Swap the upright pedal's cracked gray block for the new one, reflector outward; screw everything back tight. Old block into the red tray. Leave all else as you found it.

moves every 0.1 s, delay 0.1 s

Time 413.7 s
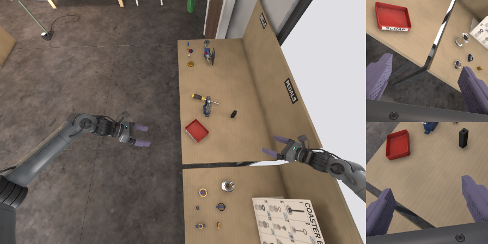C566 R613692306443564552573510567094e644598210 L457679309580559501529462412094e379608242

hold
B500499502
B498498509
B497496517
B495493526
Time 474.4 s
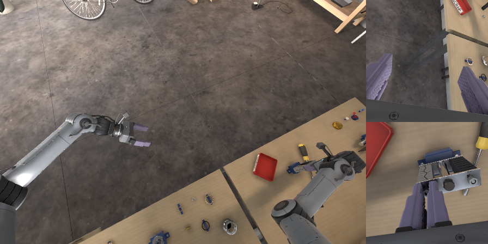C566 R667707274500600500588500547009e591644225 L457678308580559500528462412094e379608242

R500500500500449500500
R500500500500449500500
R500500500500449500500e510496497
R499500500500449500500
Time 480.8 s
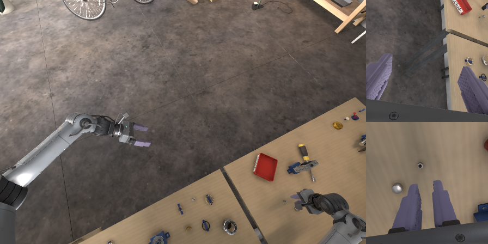C566 R650720236501600501472500596020e588646190 L457678308580559500528462412094e379608242

R512478523499552501500
R516480524499552501500
R520482525500552500500
R520484528500551499500
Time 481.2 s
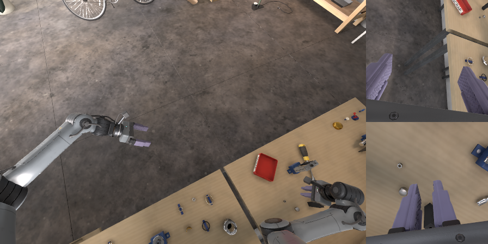C566 R657710246500600500550500587020e580649213 L457679308580559500528462412094e379608242

R520487528500551500500
R521489529500551500500
R521491530500551499500
R521493529500551499500
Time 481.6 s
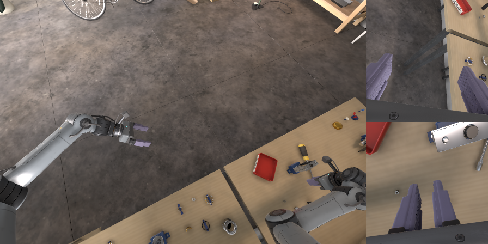C566 R666704259499600500597501525020e586647219 L457679308580559500528462412094e379608242

R520495528500551500500
R520496528500551500500
R518498525500551499500
R515500521500552499500e518483529
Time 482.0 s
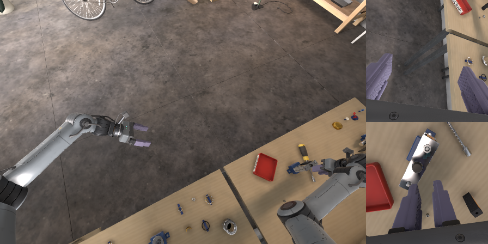C566 R675702272499600500586501449020e596642226 L457679308580559500528462412094e379608242

R512502517500552500500e517478537
R510502515500554500500e518472543
R507504509499544499500e515472538
R503509504499532500500e511475530
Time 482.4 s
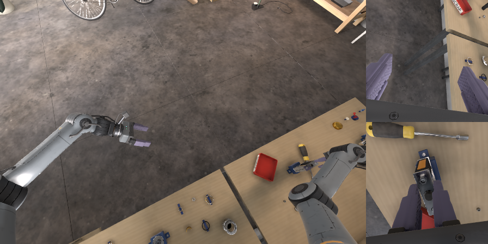C566 R680702280500600501524501403020e604633241 L457679308580559500528462412094e379608242

R500507501499518500500e506484517
R499502501
hold
hold
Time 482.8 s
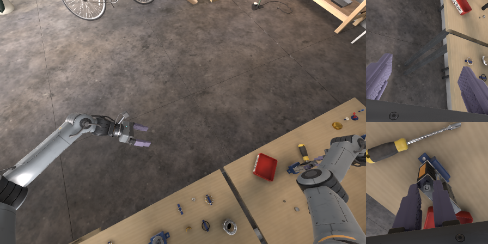C566 R681704281500600500493500400020e607625249 L457679308580559500528462412094e379608242

R501507500
R501512500500500500480e504493505
R500509500e504494505
Re501498502
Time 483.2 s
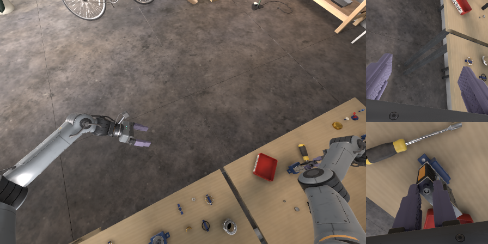C566 R681707281500600500493500400020e608624250 L457679308580559500528462412094e379608242

hold
hold
hold
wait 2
R500501500500476500500e499502499
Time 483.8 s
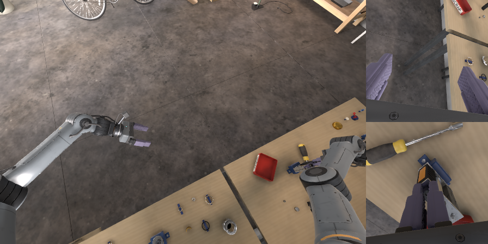C566 R681708281500600500493500400009e608624251 L457679308580559500528462412094e379608242

R500502500500453500500
R500502500500446500500
R500502500500446500500
R500502500500445500500
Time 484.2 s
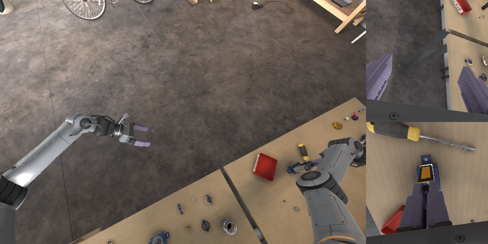C566 R681708281500600500556500417009e607627248 L457678308580559500528462412094e379608242

R500502500500445500500
R500502500500445500500
R500502500500445500500e498510482
R500501500500445500500
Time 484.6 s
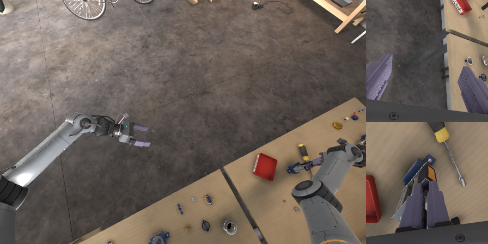C566 R681708281500600500599500485009e605632241 L457678308580559500528462412094e379608242

R500501500500445500500
R501501500500445500500
R501501500500445500500
R501501500500445500500
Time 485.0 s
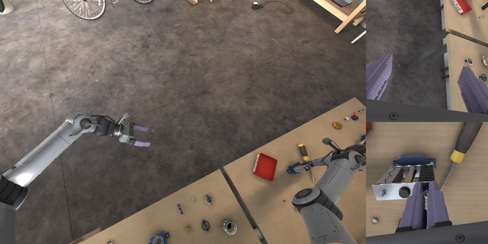C566 R681708281500600500577501564009e606634235 L457679308580559500528462412094e379608242

R501501500501446500500
R501501500501446499500
R501501500500445499500e513494491
R501501500500445499500
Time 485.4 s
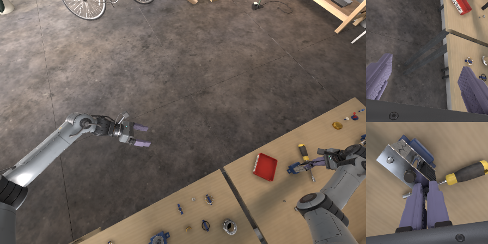C566 R681708281500600500505500600009e608634232 L457679308580559500528462412094e379608242

R501501500500445500500
R501501501500445500500
R501501501500445499500
R500501501500445499500
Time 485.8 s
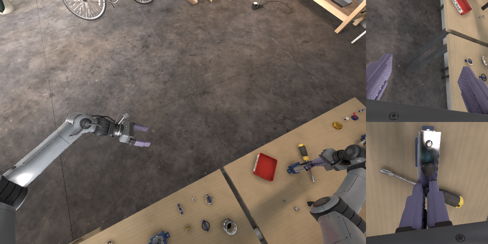C566 R681708281499600500429500571009e615630229 L457679308580559500528462412094e379608242

R500501501500445499500
R500501501500445500500
R500501501500446500500
R500500501501446500500
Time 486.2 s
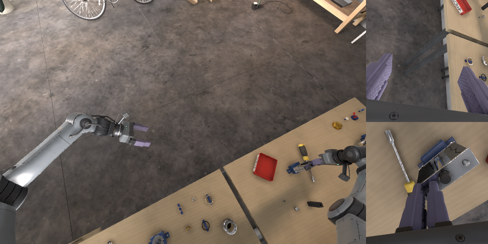C566 R681708281500600499400500495009e623623229 L457679308580559500528462412094e379608242

R500500501501445500500
R500500501500445500500
R500500501500446500500
R500500501501446500500
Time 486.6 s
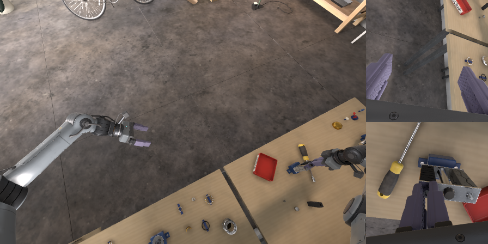C566 R681708281500600499437499422009e628617230 L457679308580559500528462412094e379608242

R500500501501446500500
R500500501500446500500
R500500501500446499500
R500500501501446500500
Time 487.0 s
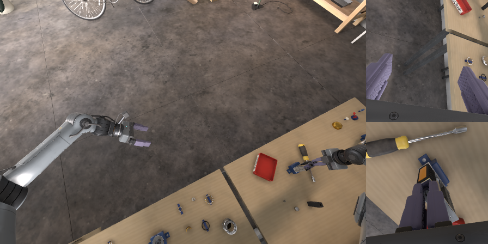C566 R681708281500600500515500401009e631612232 L457679308580559500528462412094e379608242

R500500501501446500500
R500500501500446500500
R500500501500446500500
R500500501500446500500
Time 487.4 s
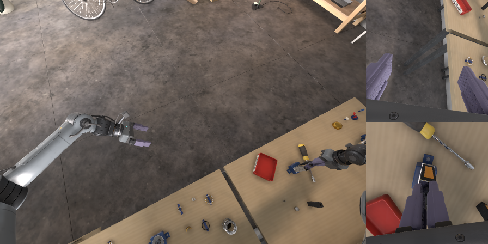C566 R681708281500600500583500445009e632609234 L457679308580559500528462412094e379608242

R500500501501446500500e501499498
R500500501501446500500
R500500501500448500500
R500500502500460499500
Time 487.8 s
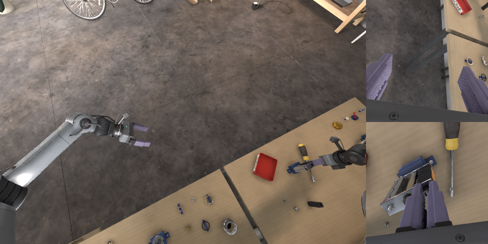C566 R681707281500600500597500524009e632607235 L457678308580559500528462412094e379608242

R500499502501473499500
R500499502501479500500
R500499502500480500500
R500499502500480500510
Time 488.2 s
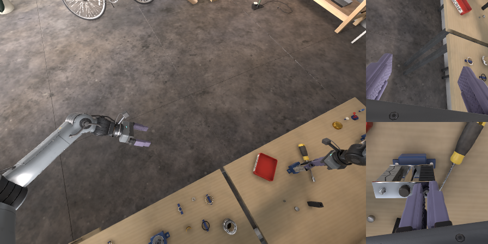C566 R681708281500600500578500562009e634603237 L457678308580559500528462412094e379608242

R500499501500486500507
hold
R500500500500499500500
hold
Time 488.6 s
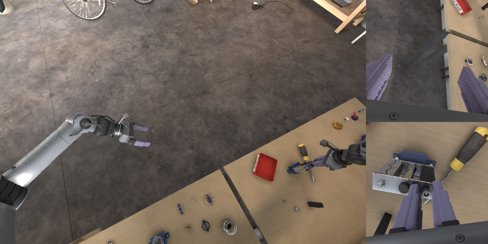C566 R681707281500600500567500574019e636600237 L457678308580559500528462412094e379608242

R500500500
hold
hold
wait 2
R500500500500523500500
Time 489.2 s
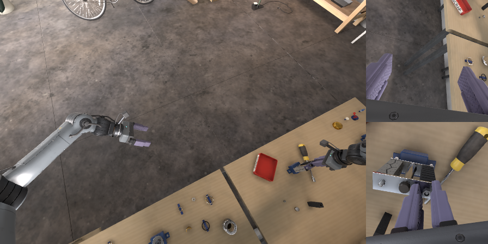C566 R681707281500600500567500575016e636599237 L457678308580559500528462412094e379608242

R500500500500546500500
R500500500500553500500
R500500499499553500500
R500501500500553500500
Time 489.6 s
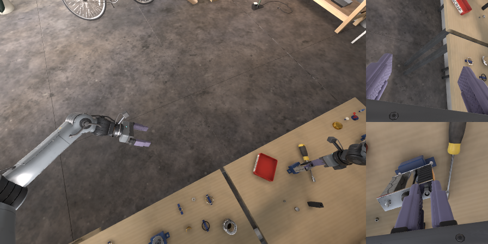C566 R681707281500600500598500519016e635601237 L457678308580559500528462412094e379608242

R500501500500553500500
R500500499500553500500
R500499501500553500500
R500500500500553500500
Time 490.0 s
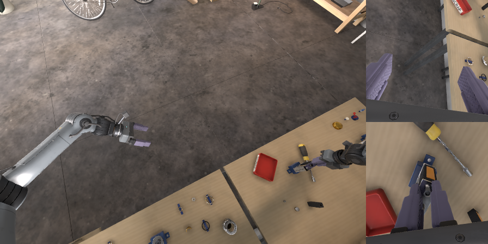C566 R681707281500600500581500441016e634603237 L457678308580559500528462412094e379608242

R500500501500553500500
R500500500500553500500
R500500500500553500500
R500501499500553500500
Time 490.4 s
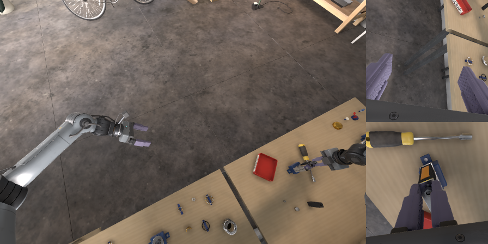C566 R681707281500600500512500401016e634605236 L457678308580559500528462412094e379608242

R500500500500553500500
R500500500500553500500
R500500500500553500500
R500500500500553500500
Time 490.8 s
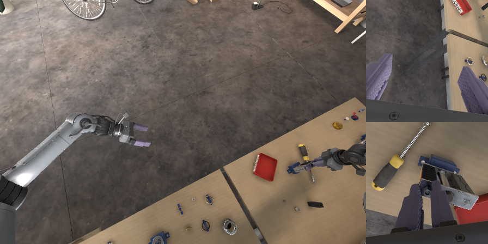C566 R681707281500600500436500423016e633606235 L457678308580559500528462412094e379608242

R500500500500553500500
R500500500500553500500
R500500500500553500500
R500500500500553500500
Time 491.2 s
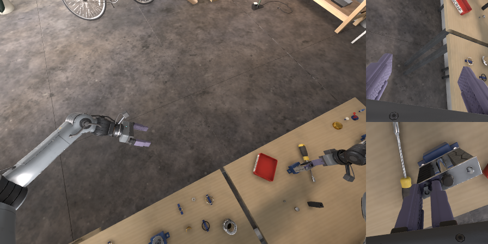C566 R681707281500600500400500494016e632608234 L457678308580559500528462412094e379608242

R500500500500553500500
R500500500500553500500
R500501500500553500500
R500500500500553500500
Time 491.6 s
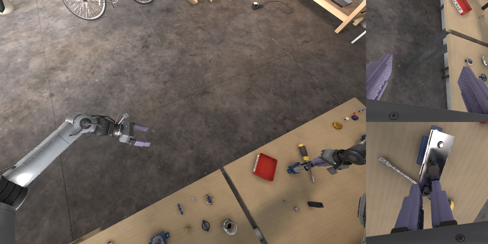C566 R681707281500600500428501569016e631611233 L457678308580559500528462412094e379608242

R500500500500553500500
R500500500501553500500
R500500500500553500500
R500500500500554500500
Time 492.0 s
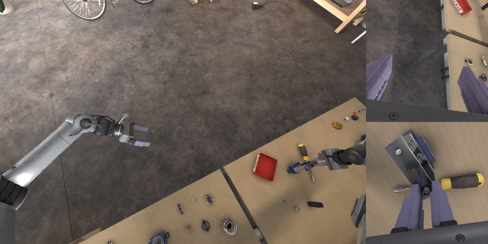C566 R681707281500600500501500600016e630614231 L457678308580559500528462412094e379608242

R499500501500553500500
R500501499500553500500
R500500500500553500500e489515496
R500500501500553500500e481522496
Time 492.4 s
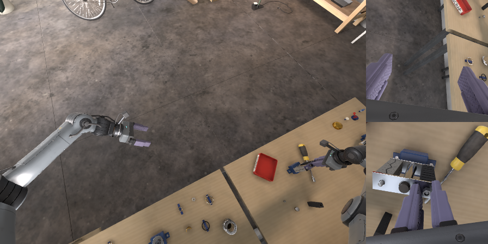C566 R681707281500600500574500567016e627618229 L457678308580559500528462412094e379608242

R500501501500553499500e472529498
R500501500500553499500e466531502
R500500499500553500500e465527506
R500500499500553500500e470519510
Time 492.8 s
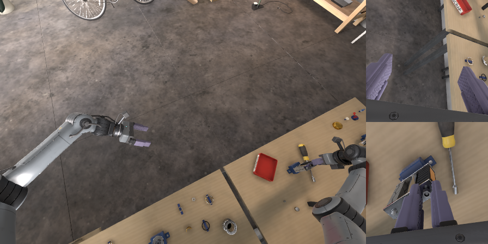C566 R681708281500600500600500491016e616629229 L457679308580559500528462412094e379608242

R500500500500553499500e476512513
R501500501499552499500
R501500502499552499500e492497521
R502499501499552499500e497490528
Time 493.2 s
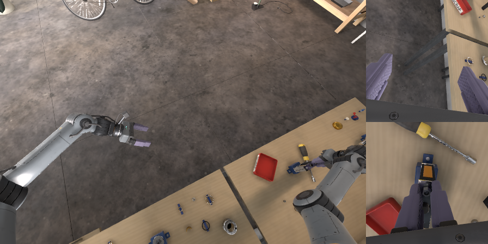C566 R681708280499600500562501421016e606635234 L457679308580559500528462412094e379608242

R500499502499554499500e503482532
R501498501499553499500e509474535
R502498500499551499500e514468534
R501499499498543500500e516468526
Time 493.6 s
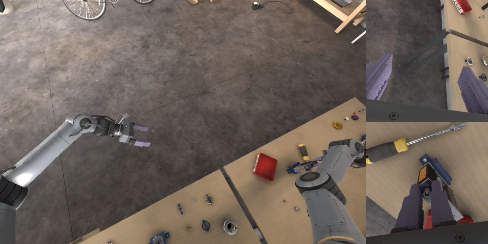C566 R681708281500600502485502401016e607627247 L457679308580559500528462412094e379608242

R501499499498535500500e518467519
R501499499499531499500
R500498501499522500500
R499499501
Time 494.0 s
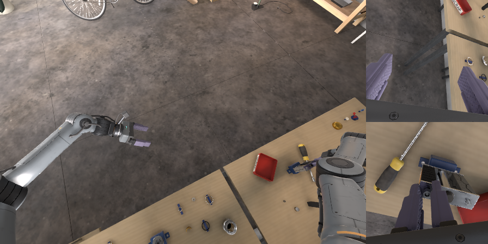C566 R682708281500600501436501423016e613614256 L457679308580559500528462412094e379608242

R500499500499501500500
R499501500500500500484
R500500500500500500500
R501499500
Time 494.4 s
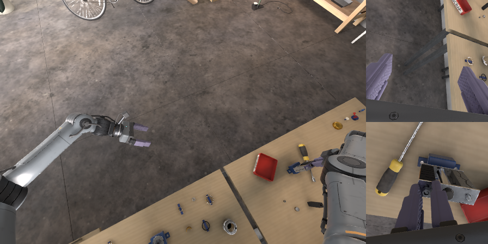C566 R681708281500600500433500426016e616611257 L457679308580559500528462412094e379608242

hold
hold
hold
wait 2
R500500500500477500500e502498500
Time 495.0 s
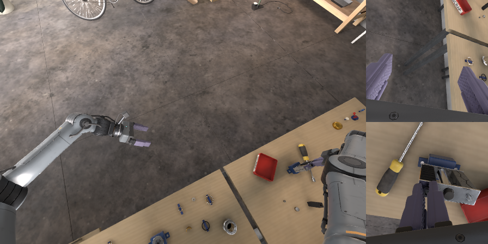C566 R681708281500600500433500426009e616611257 L457679308580559500528462412094e379608242

R500500500500454500500
R500500500500447500500
R501500500500447500500
R501500500500447500500e491513497
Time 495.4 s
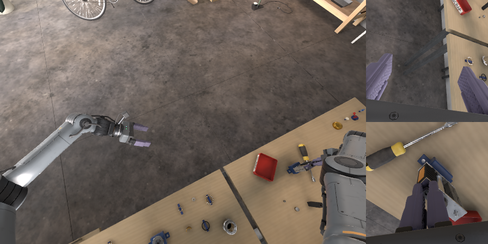C566 R681708281500600500492500400009e615612257 L457679308580559500528462412094e379608242

R501500500500447500500
R501500500500447500500
R501500500500447500500
R501500500500447499500
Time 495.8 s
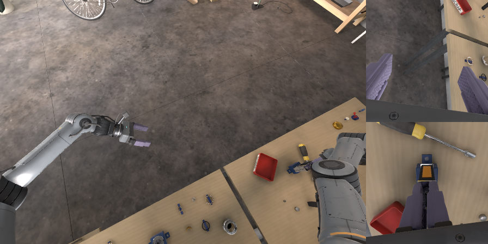C566 R681707281500600500568500426009e612617255 L457678308580559500528462412094e379608242

R501500500500447499500e489518488
R501500500500447500500
R501500500500447500500
R501500500500447500500
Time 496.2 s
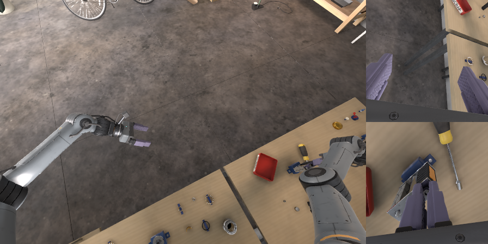C566 R681708281500600500600500499009e608624250 L457679308580559500528462412094e379608242

R500500500500447500500
R500500500500448500500
R500500500500448500500
R500500500500447500500
